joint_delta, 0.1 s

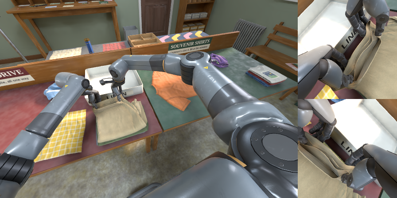R joints 78 40 -85 60 -91 58 -148, 640 -69 93, -36 3 -93, 93 11 -35, 12, tips 17 35 122, 25 63 124, 6 65 124, -14 63 121. L joints 52 23 -41 71 54 -79 14, 647 63 84, -37 4 -93, -81 48 34, 10, tips 17 -36 122, 25 -63 124, 6 -64 124, -14 -64 122. Torso joints 675. Base. Head -25 48. Camera 122 -33 628, 61 -28 -74, -42 -91 0

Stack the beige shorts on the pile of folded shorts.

R497503500505497492503520t500487501i501507500m500505501r500506500 L500502499501502505494521t500514501i501493500m500493500r499494499 B500500500 E501500
